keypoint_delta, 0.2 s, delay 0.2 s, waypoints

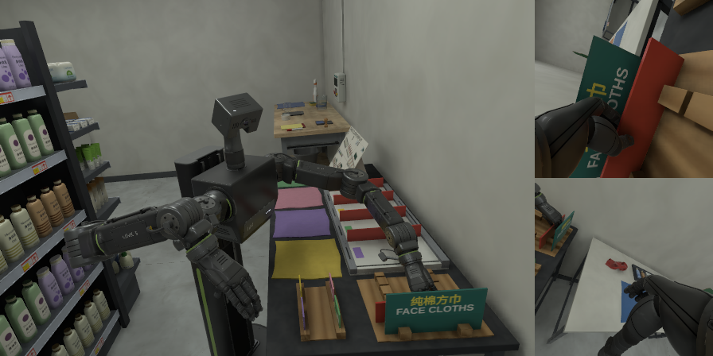R -107 465 531, 0 100 0, 86 0 -51, 81, tips 13 -10 103, 18 89 104, 3 90 105, -11 90 102, -24 88 86. L 381 723 753, 41 90 -17, 26 6 96, 0, tips 13 -33 104, 17 -46 106, 2 -44 105, -10 -42 103, -23 -42 92. Base. Camera 782, -4 37 93, 100 10 0

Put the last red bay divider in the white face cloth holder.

R500500500500500500500500500 L500456527500500501501500501t503471484i499518491m501507496r501505497l500499500 B500500500
